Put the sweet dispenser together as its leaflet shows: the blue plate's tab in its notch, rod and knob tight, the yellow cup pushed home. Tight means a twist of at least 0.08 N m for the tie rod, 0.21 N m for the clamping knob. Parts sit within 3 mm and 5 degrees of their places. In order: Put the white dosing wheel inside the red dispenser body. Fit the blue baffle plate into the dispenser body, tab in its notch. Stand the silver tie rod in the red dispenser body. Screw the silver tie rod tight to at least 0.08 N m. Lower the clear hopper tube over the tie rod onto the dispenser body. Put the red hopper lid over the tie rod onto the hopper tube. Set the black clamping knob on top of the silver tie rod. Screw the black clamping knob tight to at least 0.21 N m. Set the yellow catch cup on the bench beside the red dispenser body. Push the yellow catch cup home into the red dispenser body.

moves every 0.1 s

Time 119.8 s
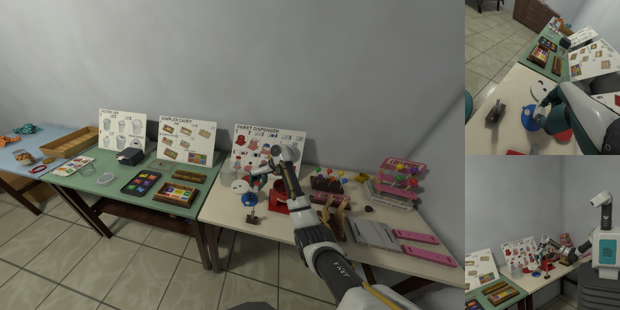C536 R533632376495599487406500535005t514533624i516561625m506545563r490543556l478542551e559609301

R564473498499498500500
R563474499499498500500
R564475499500498500500
R564476499500498500500
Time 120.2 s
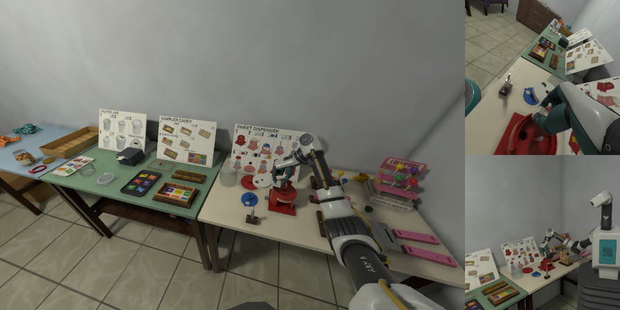C536 R558623376496599487406500533005t518533624i515561625m506545563r490543556l478542551e577599302

R565477498500498500500
R561481498500498500500
R552488498
R537497498500499500500
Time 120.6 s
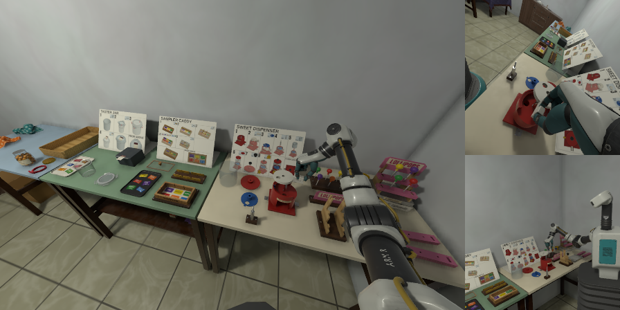C536 R579617376496599487405500531004t519534624i515561625m506545563r490543556l478542551e587588303

R521507498t502539479
R508510498
R500507498
hold
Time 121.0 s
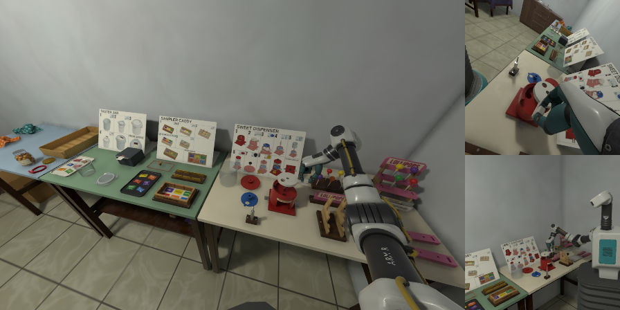C536 R585620376496599486405500531004t518534624i515561625m506545563r490543556l478542551e587586304

hold
R499498498
hold
R500499498501495501500t502538480i509458474
R500500498502490503500
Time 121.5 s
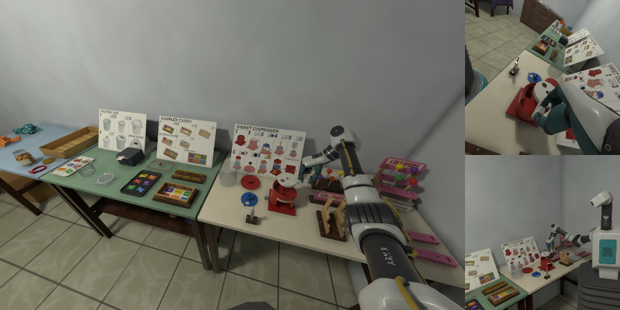C536 R585621376496599486404500529004t518534624i515561625m506545563r490543556l478542551e587586304

R500500499503487504500
R500500498503487503500
R499499498502491502500
hold
